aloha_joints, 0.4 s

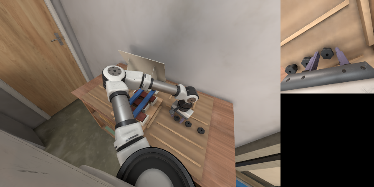R joints -46 102 100 126 85 75 -48, 617 -104 34, 0 0 -100, 50 87 0, 53. Torso joints 618. Base. Camera 246 26 590, 66 22 -72, 32 -95 0
[-0.802, 1.785, 1.745, 2.191, 1.491, 1.303, -0.836, 0.48, 0.618, 0.000, 0.000, 0.000]

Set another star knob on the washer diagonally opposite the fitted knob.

[-0.803, 1.787, 1.744, 2.191, 1.489, 1.304, -0.835, 0.28, 0.618, 0.000, 0.000, 0.000]
